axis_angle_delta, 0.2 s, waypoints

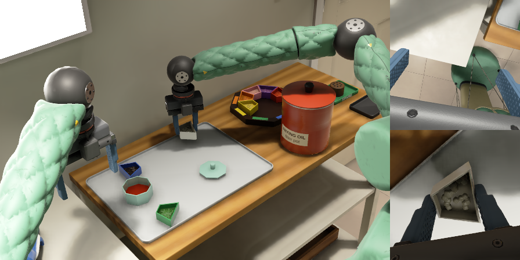R 873 -124 63, 0 -1 -100, -47 -88 1, 48. L 584 366 318, 0 0 -100, 0 -100 0, 110. Camera -181 707 982, 64 -52 -57, -66 -75 -5

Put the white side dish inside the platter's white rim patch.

right position: -0.8 -3.6 2.4; rotation: -0.03 0.02 -1.00 2.5; gripper: 4.2
left position: 0.0 0.0 0.0
